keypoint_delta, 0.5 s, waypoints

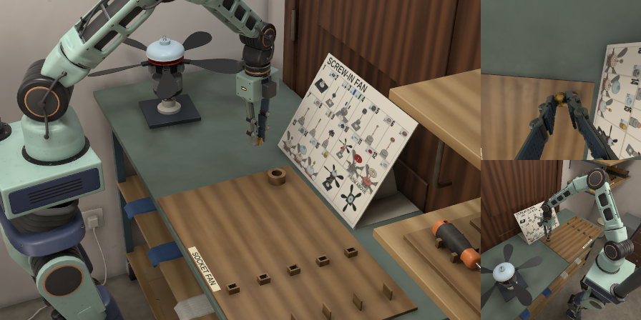R 38 985 1634, 1 100 0, 72 0 69, 22. Base. Camera 1122, 0 54 84, 100 1 0

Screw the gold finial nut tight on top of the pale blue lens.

R419444610527500509472500491 B500500500
